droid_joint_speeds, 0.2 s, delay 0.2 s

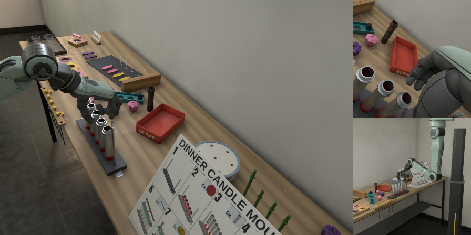R joints 33 -5 119 5 -74 -9, 489 -219 168, 4 -4 -100, 92 -40 5, 46, tips 19 24 149, 31 88 150, 9 89 150, -13 48 79. Torso joints 832. Base. Camera 41 -715 689, 71 35 -61, 52 -85 11

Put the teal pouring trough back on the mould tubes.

[-0.33, 0.26, -0.18, 0.11, -0.12, -0.13, 0.41, 0.000, -0.015, 0.000, 0.000, 0.019, 0.000, 0.000, 0.023, 0.000, 0.000, 0.000, 0.000, 0.000, 0.000, 0.000, 0.00]
